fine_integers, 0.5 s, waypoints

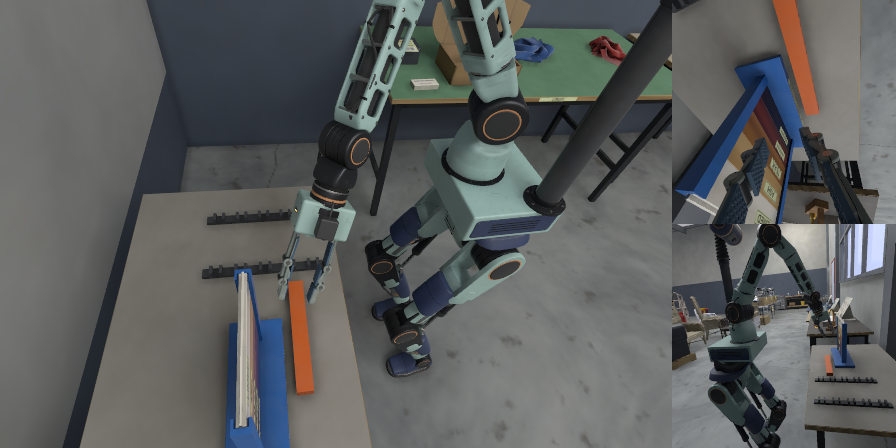R 476 248 222, 32 42 -85, -95 11 -31, 45. Base. Camera 519 610 838, -17 -63 -76, -98 18 7
47596,24810,22178,-17952,18651,1080,4523,0,0,0

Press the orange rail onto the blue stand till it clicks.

46989,17147,8670,-18307,19032,5823,4524,0,-2,0
